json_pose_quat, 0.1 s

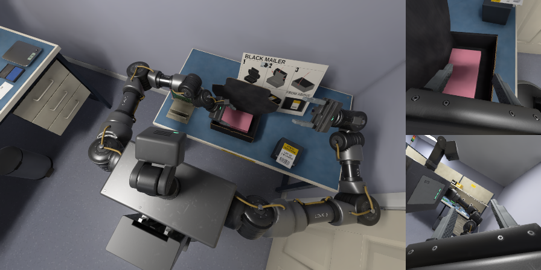R 442 -297 457, -34 89 30, 72 4 70, 68. L 491 -66 141, 19 -67 -72, -97 -2 -24, 80. Base. Camera 51 -117 1023, 31 15 -94, 39 -92 -2
{"right": {"position": [0.442, -0.297, 0.457], "rotation": [0.426, -0.116, -0.582, -0.683], "gripper": 0.068}, "left": {"position": [0.491, -0.066, 0.141], "rotation": [0.170, 0.629, -0.680, 0.334], "gripper": 0.080}, "base": [0.000, 0.000, 0.000]}

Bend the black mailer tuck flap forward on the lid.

{"right": {"position": [0.486, -0.277, 0.425], "rotation": [0.431, -0.254, -0.611, -0.613], "gripper": 0.062}, "left": {"position": [0.491, -0.066, 0.140]}}
